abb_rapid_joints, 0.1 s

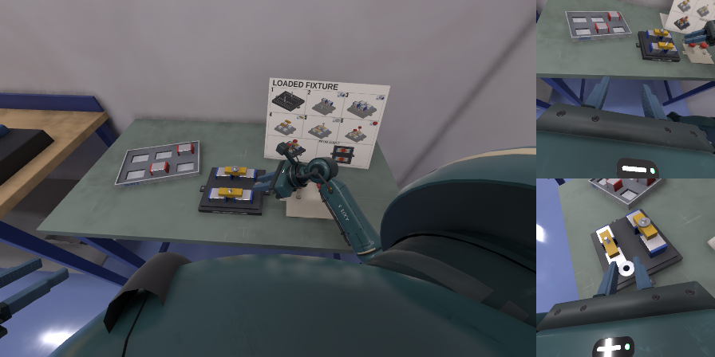R joints -5 14 4 118 -130 71 -39, 449 -178 98, 58 56 -59, 69 -72 -1, 27. L joints -37 49 32 136 -96 53 -30, 359 278 201, 61 -56 -56, -67 -74 0, 54. Torso joints 485. Base. Head -26 50. Camera 99 -34 569, 58 -28 -76, -44 -90 0
T_ROB_R: MoveAbsJ [-4.6,14.3,4.1,117.9,-130.2,71.0,-38.9], vmax, fine, tool0;
T_ROB_R: g_MoveTo 26.9;
T_ROB_L: MoveAbsJ [-36.8,49.2,31.7,135.9,-96.0,53.1,-29.5], vmax, fine, tool0;
T_ROB_L: g_MoveTo 53.8;
Set_torso [485.0];
Set_base [0.0,0.0,0.0];
Set_head [-26.2,49.8];

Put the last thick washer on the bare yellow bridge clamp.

T_ROB_R: MoveAbsJ [3.4,13.8,-2.0,112.5,-127.6,74.0,-41.6], vmax, fine, tool0;
T_ROB_R: g_MoveTo 16.4;
T_ROB_L: MoveAbsJ [-36.8,49.3,31.8,136.0,-95.9,53.2,-29.4], vmax, fine, tool0;
Set_base [0.0,0.2,0.0];
Set_head [-26.1,49.8];
